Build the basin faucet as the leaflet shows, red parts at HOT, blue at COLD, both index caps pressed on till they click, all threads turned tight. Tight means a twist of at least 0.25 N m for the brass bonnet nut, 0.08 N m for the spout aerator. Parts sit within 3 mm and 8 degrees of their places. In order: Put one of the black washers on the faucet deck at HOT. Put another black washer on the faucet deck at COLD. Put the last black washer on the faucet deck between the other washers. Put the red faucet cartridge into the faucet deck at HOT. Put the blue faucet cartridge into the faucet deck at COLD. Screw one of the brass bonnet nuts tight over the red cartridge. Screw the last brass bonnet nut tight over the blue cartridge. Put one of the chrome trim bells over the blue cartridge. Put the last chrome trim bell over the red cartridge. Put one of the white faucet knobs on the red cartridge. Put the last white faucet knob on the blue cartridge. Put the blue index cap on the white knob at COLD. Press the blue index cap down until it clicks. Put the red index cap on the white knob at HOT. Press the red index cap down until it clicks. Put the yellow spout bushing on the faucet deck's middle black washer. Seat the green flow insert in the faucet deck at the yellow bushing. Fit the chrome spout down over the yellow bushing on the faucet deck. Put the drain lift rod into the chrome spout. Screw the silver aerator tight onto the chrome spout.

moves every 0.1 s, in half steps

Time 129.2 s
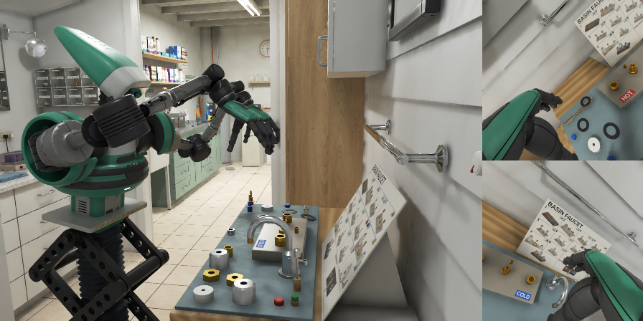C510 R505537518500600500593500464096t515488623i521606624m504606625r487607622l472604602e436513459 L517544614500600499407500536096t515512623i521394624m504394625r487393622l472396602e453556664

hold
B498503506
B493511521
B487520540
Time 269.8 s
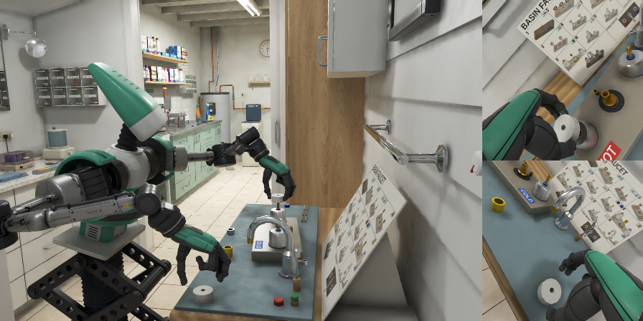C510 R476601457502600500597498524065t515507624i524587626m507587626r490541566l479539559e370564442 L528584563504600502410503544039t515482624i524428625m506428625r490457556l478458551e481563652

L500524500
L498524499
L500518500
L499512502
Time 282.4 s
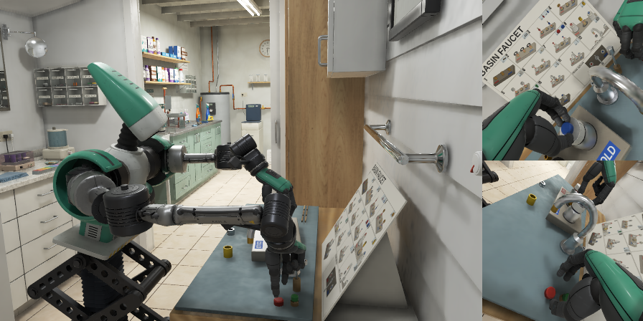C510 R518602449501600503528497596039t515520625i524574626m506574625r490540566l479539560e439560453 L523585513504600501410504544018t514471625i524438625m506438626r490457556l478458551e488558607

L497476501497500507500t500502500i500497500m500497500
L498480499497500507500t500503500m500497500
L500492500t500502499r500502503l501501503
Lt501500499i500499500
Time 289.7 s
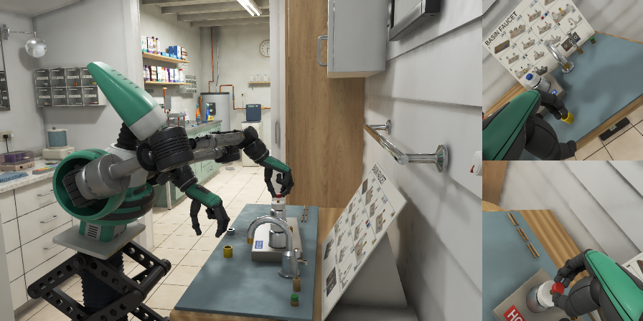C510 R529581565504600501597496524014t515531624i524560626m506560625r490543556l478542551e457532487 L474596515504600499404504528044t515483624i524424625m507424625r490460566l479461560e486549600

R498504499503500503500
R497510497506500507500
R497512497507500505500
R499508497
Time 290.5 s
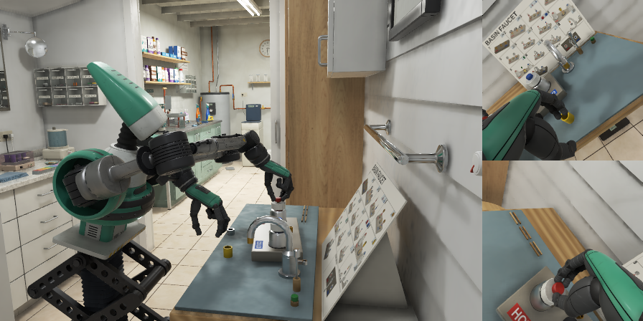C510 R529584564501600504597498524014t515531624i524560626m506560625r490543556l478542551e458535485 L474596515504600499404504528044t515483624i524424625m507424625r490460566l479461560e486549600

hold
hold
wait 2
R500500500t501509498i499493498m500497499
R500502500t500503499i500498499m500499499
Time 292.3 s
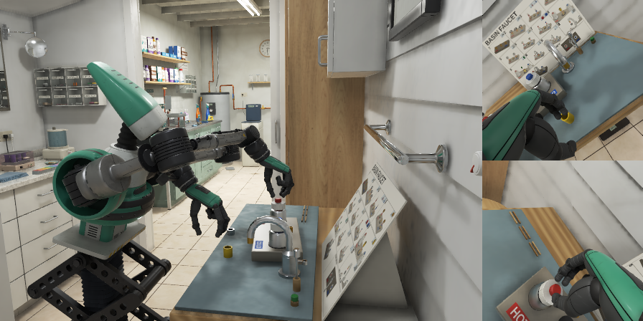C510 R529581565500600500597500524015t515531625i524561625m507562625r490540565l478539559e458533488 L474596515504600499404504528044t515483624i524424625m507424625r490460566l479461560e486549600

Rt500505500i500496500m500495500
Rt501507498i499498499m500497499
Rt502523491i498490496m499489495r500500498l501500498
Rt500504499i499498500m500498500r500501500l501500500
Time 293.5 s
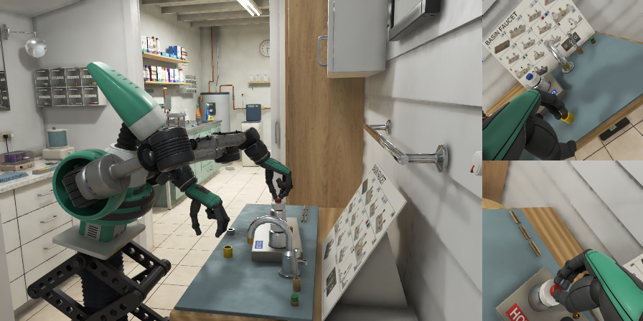C510 R529583565501600500597499524005t515537624i524557625m506555624r490540566l479539560e458533488 L474596515504600499404504528044t515483624i524424625m507424625r490460566l479461560e486549600

R501534498m501503502e504514500
R500538500t501500500
Rm501504503
Rm501504504
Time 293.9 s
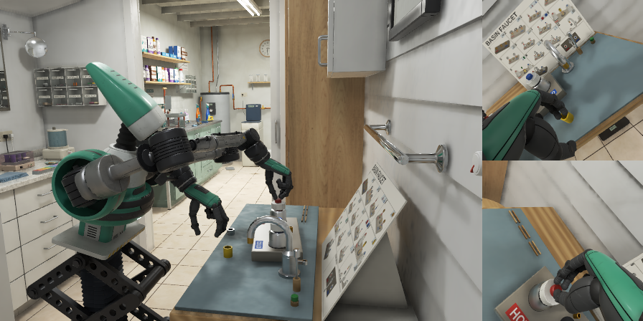C510 R529583565501600500597499524005t515536624i524557625m506555623r490540566l479539560e458533488 L474596515504600499404504528044t515483624i524424625m507424625r490460566l479461560e486549600

hold
Rm500505504
R498532499t500496500i500504500m500510505 L509500499
R498514499t500489500i500509500m500517505 L531508497
R499492497t501482500i500513500m500525504 L555516496
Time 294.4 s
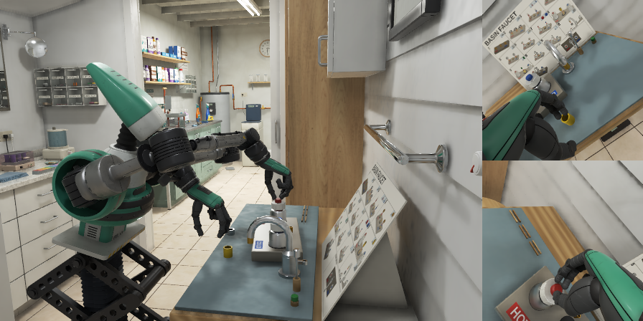C510 R529583565500600500597500524015t515531624i524563625m506558623r490540566l479539560e458533488 L477597514504600499404504528044t515483624i524424625m507424625r490460566l479461560e486550601

R502464490t501483500m500526504 L566520496
R501440475t500494500m500516501 L555516496
R497434443t499501500m500497499e474478462 L531508497501500498500
R495444414501500498500m500491498e465484441
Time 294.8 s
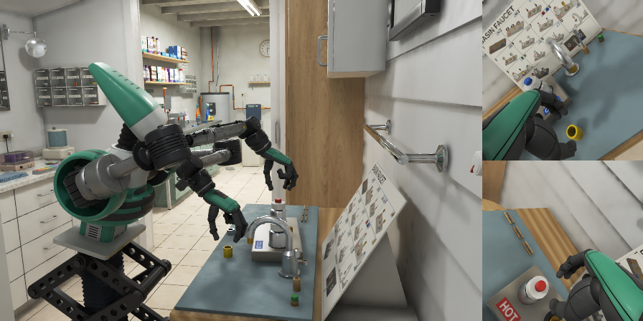C510 R529572557500600500597500524038t515521624i524571625m506577626r490540566l479539560e455531485 L487599514504600499404504528044t515483624i524424625m507424625r490460566l479461560e487552604

R497458395e462496429
R499472390t500501500m500496499e460506428
R499480388e456508431
R498488387e455512435
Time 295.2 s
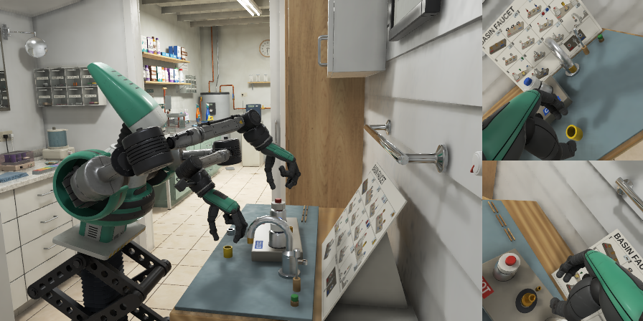C510 R529567535501600500597499524034t515522624i524571625m506571625r490540566l479539560e447531470 L487600514504600499404504528044t515483624i524424625m507424625r490460566l479461560e487552603

R498488385 L500498500
R496492386
R496500386500500500500
R498502385
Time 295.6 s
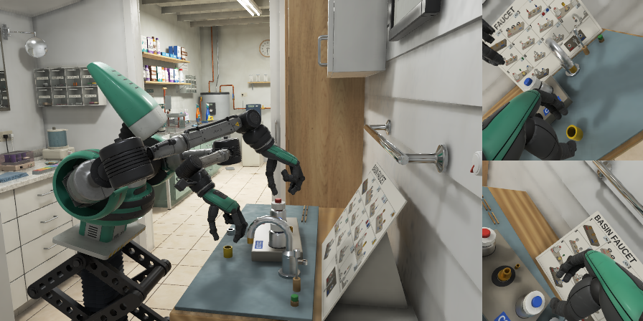C510 R528566511502600501597498524034t515522624i524571625m506571625r490540566l479539560e438535458 L487599514504600499404504528044t515483624i524424625m507424625r490460566l479461560e487552603

R498506385e458520460
R498508387e455518463
R498512387e461522467
R498516387e462524472
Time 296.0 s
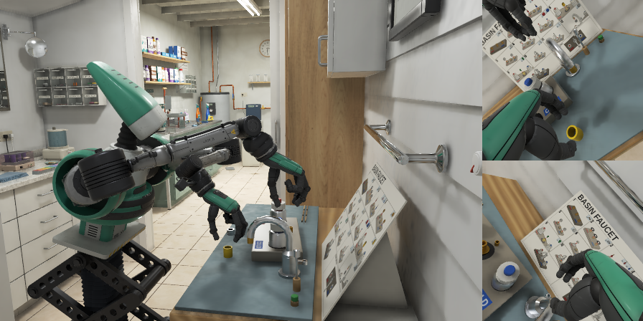C510 R527568488502600501597498524034t515522624i524571625m506571625r490540566l479539560e429540450 L487599514504600499404504528044t515483624i524424625m507424625r490460566l479461560e487551604

R498522387500500500500e467526474
R497526389e470524477
R496530391
R495538395
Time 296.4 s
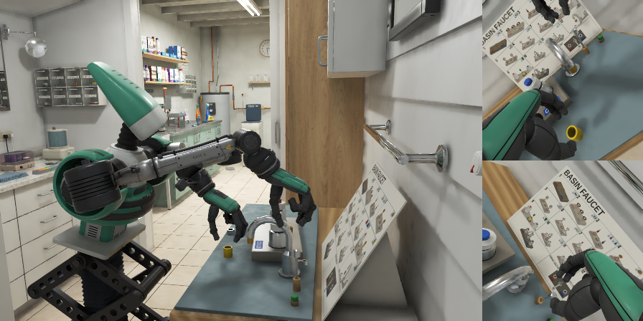C510 R527573466502600501597498524034t515522624i524571625m506571625r490540566l479539560e423544446 L487599513504600499404504528044t515483624i524424625m507424625r490460566l479461560e487552603

R497550400499500497500
R500562408
R500582431
R498594456500500500500e492524493
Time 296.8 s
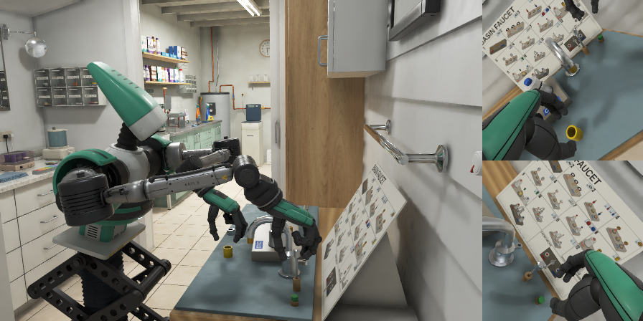C510 R527587449503600501597497524034t515522624i524571625m506571625r490540566l479539560e420551443 L487599513504600499404504528044t515483624i524424625m507424625r490460566l479461560e487552603

R497588480
R499566493
R499538502
hold
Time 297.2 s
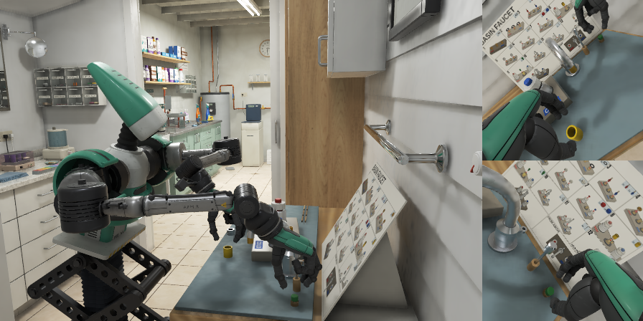C510 R527599447503600501597497524034t515522624i524571625m506571625r490540566l479539560e419554442 L487599513504600499404504528044t515483624i524424625m507424625r490460566l479461560e487552603

R499500502
hold
hold
L500514504t500495500i500504500m500505500
L500530506
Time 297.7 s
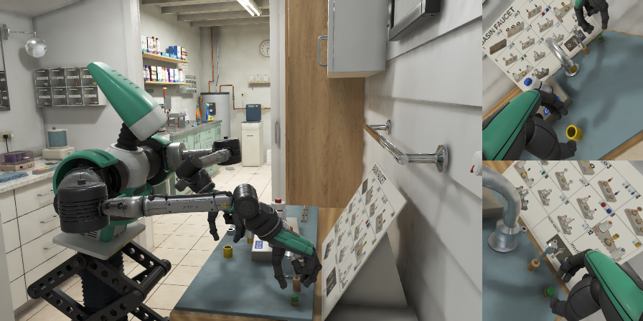C510 R527599447503600500597497524034t515522624i524571625m506571625r490540566l479539560e419554442 L487600514504600499404504528042t515482624i524425625m507425625r490460566l479461560e487552604

L500538506i500504500m500505500
L499534502t500496500i500504500m500505500e501510503
L500524500i500504500m500505500
L500516500t500496500i500504500m500505500
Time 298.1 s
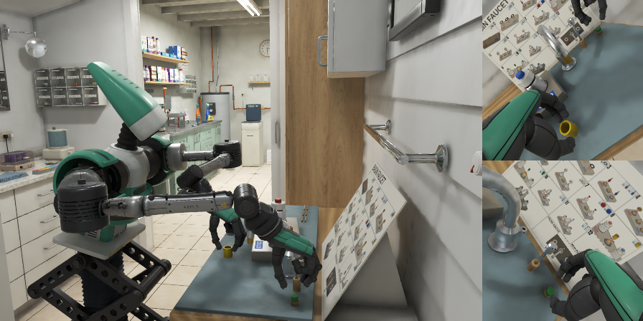C510 R527599447503600500597497524034t515522624i524571625m506571625r490540566l479539560e419554442 L487607514504600499404504528031t515477624i524430625m507432625r490460566l479461560e487555604

Lt500496500i500504500m500505500
R500500500 Lt500496500i500504500m500505500
Lt500496500i500504500m500505500
Lt500501500i500504500m500501500
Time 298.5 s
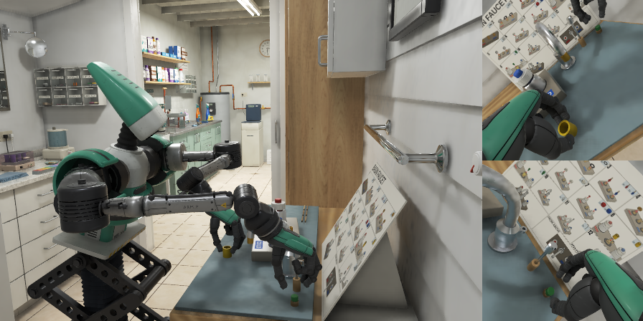C510 R527599447503600500597497524034t515522624i524571625m506571625r490540566l479539560e419554442 L487608514504600499404504528022t515473624i524435625m507437626r490460566l479461560e487555604

Li500504500
Li500504500
Li500505500
L499496502t500499500i500501500
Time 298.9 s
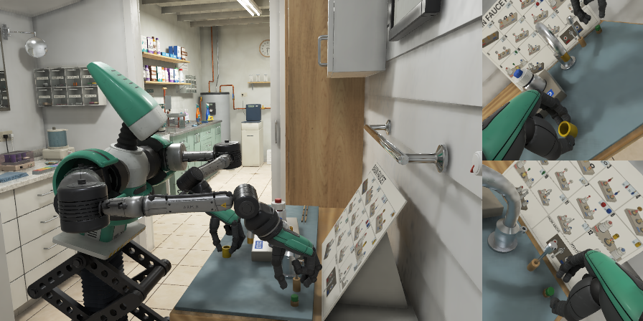C510 R527599447503600500597497524034t515522624i524571625m506571625r490540566l479539560e419554442 L487608514504600499404504528022t515475624i524440625m507437625r490460566l479461560e487555604

L505474504500498500500t500493499i499501499m500503499r500500499l500500499
L515448510500496500500t501491498i499501499r500500497l500500497
L538432524500494500500
L558432538500492500500i500504499m499504499r500500497l500500497
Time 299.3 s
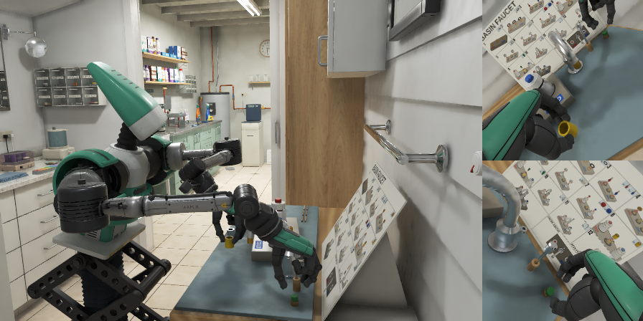C510 R527599447503600501597497524034t515522624i524571625m506571625r490540566l479539560e419554442 L490600516504600499403504526020t515473624i523439625m507437625r490460564l479461557e488552607

L573442549500490500500t501492498m499505498r500500497l501500498e503474551
L579452551500490500500t501491498i499505498r500500497l501499498e502478555
L584462553500490500500t501490498i499506498m500505498r500500497l501499498e501486556
L585468556500490500500r500500497l500500498e500492549
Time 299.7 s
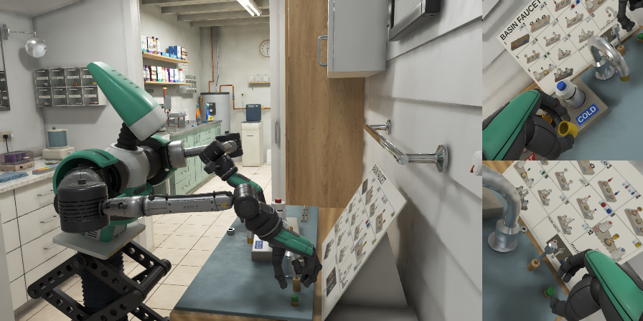C510 R527599447503600501597497524034t515522624i524571625m506571625r490540566l479539560e419554442 L506589526504600499402504519019t515473624i524439625m506438625r491460560l479460555e488548617

L587478556500490500500l500500498e499496547
L584484553500490500500
L568498544500492500500t501489498r499499498l500499498
L548510532500492500500t501488497m500505498
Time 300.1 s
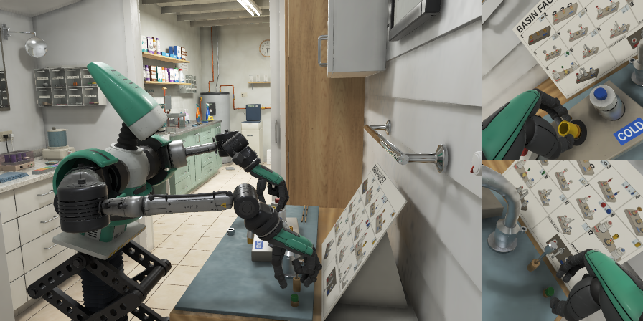C510 R527599447503600500597497524034t515522624i524571625m506571625r490540566l479539560e419554442 L523586537503600499401503513019t515473624i524440625m506438625r490460558l479460552e488548626

L526512517t501487497i499506498m500506498
L510504506501498498500r500498499l500499499
hold
hold
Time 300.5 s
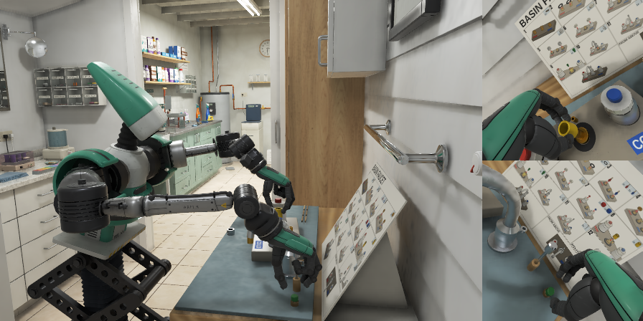C510 R527599447503600501597497524034t515522624i524571625m506571625r490540566l479539560e419554442 L526588539504600500401504511018t515472624i524440625m506438625r490458556l478458551e488549627

hold
L497500501
hold
L498504499504500500500
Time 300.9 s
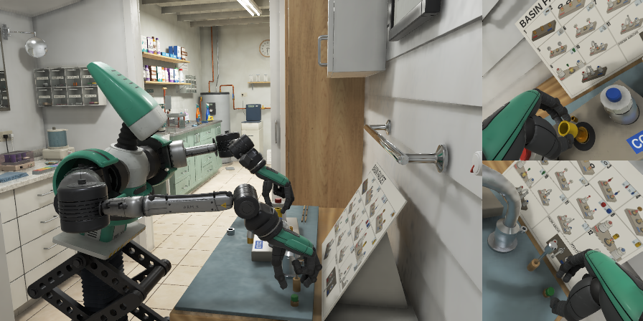C510 R527599447503600500597497524034t515522624i524571625m506571625r490540566l479539560e419554442 L526588539504600500401504511018t515472624i524440625m506438625r490458556l478458551e488549627

L497508497508500497500
L498510495508500497500
L499508497505500498500
L502506501
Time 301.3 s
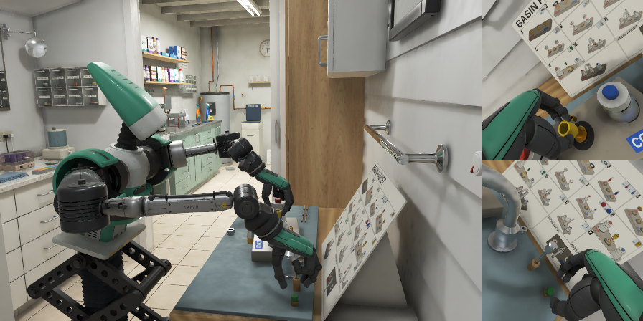C510 R527599447503600501597497524034t515522624i524571625m506571625r490540566l479539560e419554442 L526590538506600505401505511018t515472624i524440625m506438625r490458556l478458551e488549625

L501504503
L501504503
L501504503
L502504501
